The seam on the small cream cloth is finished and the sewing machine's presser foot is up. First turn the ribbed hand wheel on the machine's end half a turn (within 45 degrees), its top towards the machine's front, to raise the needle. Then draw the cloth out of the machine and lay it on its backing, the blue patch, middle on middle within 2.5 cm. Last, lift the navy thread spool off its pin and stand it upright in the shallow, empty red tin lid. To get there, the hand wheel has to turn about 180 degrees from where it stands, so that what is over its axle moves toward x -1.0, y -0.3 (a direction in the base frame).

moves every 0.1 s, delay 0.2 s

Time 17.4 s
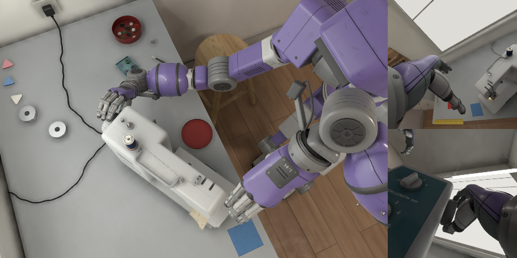C570 R438731339468502405498400499063t515508625i521589625m503583625r488582622e521741385 L527654279500600500579500561096t515512623i521394624m504394625r487393622e601636251

R500502501493499507500
R500503501492500507500
R501502501494500506500
R501501501497500504500
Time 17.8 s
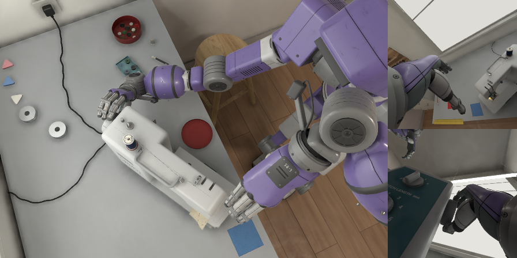C570 R438731339469494405503400505063t515509625i521589625m503584625r488582622e517738383 L527654279500600500579500561096t515512623i521394624m504394625r487393622e601636251

hold
hold
Rt499523497i499482499m502495499 L500507497500504502500t500498501i500502501m500503500r500503500
Rt500508500i500494500m501498500 L499516492500508504500t500492501i500508501m500508500r500508500
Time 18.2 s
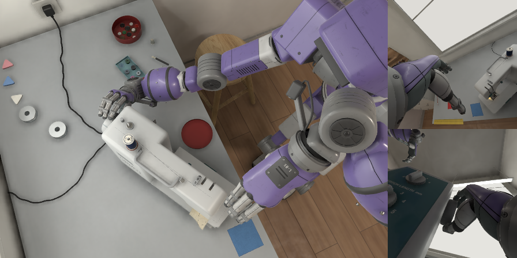C570 R438731339469486406508401512063t515509625i521589625m503584625r488582622e512733382 L527654279500600500579500561096t515512623i521394624m504394625r487393622e601637251

Rt500499500i500501500m500501500r500501500 L498526486500512506500t500489501i500511501m500512500r500512500
Rt500499500i500501500m500502500r500502500 L497532483500516507500t500488500i500512500m500512500r500512500
Rt500499500i500501500r500503500 L497536482500518508500t500488500i500511500m500512500r500512500
Rt500498500i500502500m500503500r500503500 L497536481499518509500t500487500i500511500m500512500r500512500
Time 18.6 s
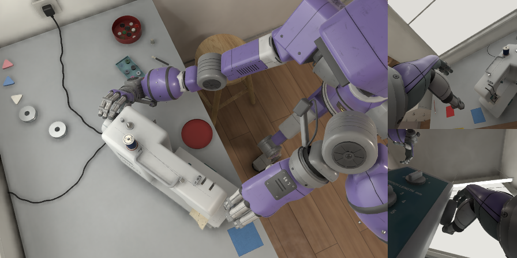C570 R438731339469486406509401512066t516507625i521591625m503584625r488582622e512733382 L526661275494600500586505551083t515502624i521405626m504404625r488404622e604642245

Rt500493500i500505500m501508500r500507500 L497537481499518509500t500486500i500512500m500512500r500512500
R500499500500500500500t500492500i500507500m501511500r500510500 L497536481500518509500t500488500i500511500m500512500r500512500e529537480
Rt499495500i500503500m502510500 L496536481500517508500t500490500i500512500m500512500r500512500
R500500500i500499500m501503500 L496536480500517508500t500491500i500507500m500510500r500507500
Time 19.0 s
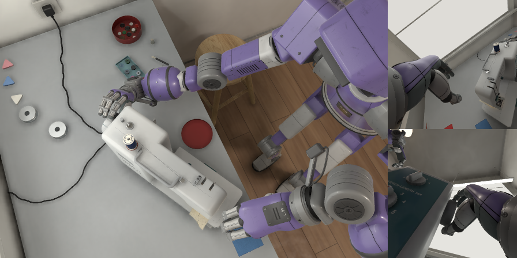C570 R438731340469487406509401511076t516502625i521595625m503590625r488588622e512733382 L524677267482598502595517526051t515486624i521420626m504419625r488419622e613659234

R500499504503500498500i500496500m500499500 L496538480500518508500t500498500i500506500m500505500r500505500
R500496508506500495500r500501500 L496537480500518509500t500497500i500504500m500503500r500503500
R502493513509500492500 L496536481500518509500t500499500i500502500
R502491516512500491500e523520526 L496537481500518509500t501489498i500506499m500504499
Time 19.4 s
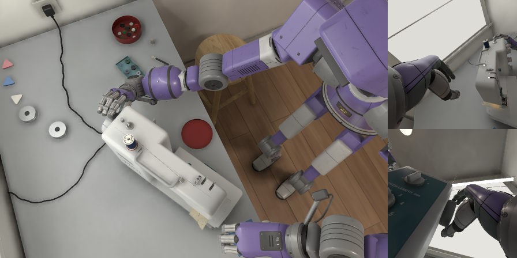C570 R438731341469490406507401508082t515499625i521595625m504595625r487594622e514734383 L522692259472596507596528502033t515478624i521430626m504430625r488429622e624674228

R502490518513500490500 L496538482500518508500t500499500i500501500m500501500
R501489518513500490500 L495539484499518508500t499500500i500499500m500499500
R501489518514500490500 L494540486499518509500t499503501
R501489517514500490500 L494542490500518510500
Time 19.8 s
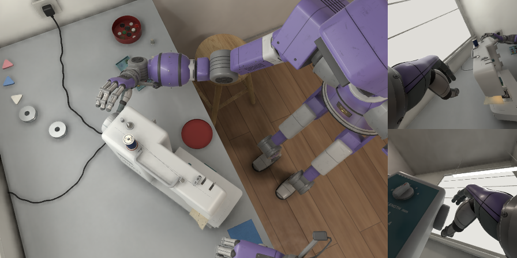C570 R438728347469510405493401491081t515499625i521594625m504595625r487595622e523742392 L520707252463592516589540478024t516473624i521434625m504433625r488431622e631686227

R501490516512500490500 L494544494501517510500e492537507
R501491515511500491500 L494548497503515511500e489540510
R501493511509500493500 L493549501506513512500e486544515
R500495508507500495500 L493552505508513512500e481547520
